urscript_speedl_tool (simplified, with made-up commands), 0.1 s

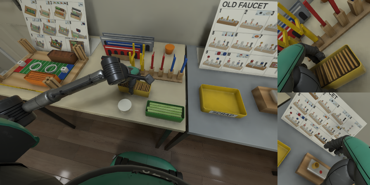R 477 176 161, 0 100 0, 20 0 98, 96, tips 15 -12 123, 21 106 124, 4 106 125, -13 107 122, -28 104 102. L -35 424 321, 1 100 -1, -29 0 -96, 56, tips 15 -10 125, 24 -80 125, 6 -81 125, -10 -40 66, -21 -39 60. Base. Head 13 48. Camera 460, -3 83 55, 100 3 0

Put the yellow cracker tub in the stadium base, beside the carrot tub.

right: speedl(in_tool([0.000, 0.000, 0.000, 0.00, 0.00, 0.00]), a=5)
right: rq_move(0)
right: set_thumb([0.000, 0.000, 0.000])
right: set_index([0.000, 0.000, 0.000])
right: set_middle([0.000, 0.000, 0.000])
right: set_ring([0.000, 0.000, 0.000])
right: set_little([0.000, 0.000, 0.000])
left: speedl(in_tool([0.000, 0.000, 0.000, 0.00, 0.00, 0.00]), a=5)
left: rq_move(128)
left: set_thumb([0.000, -0.011, 0.000])
left: set_index([0.000, 0.014, 0.000])
left: set_middle([0.000, 0.014, 0.000])
left: set_ring([0.000, 0.000, 0.000])
left: set_little([0.000, 0.000, 0.000])
set_base([0.000, 0.000, 0.00])
set_head([0.00, 0.00])
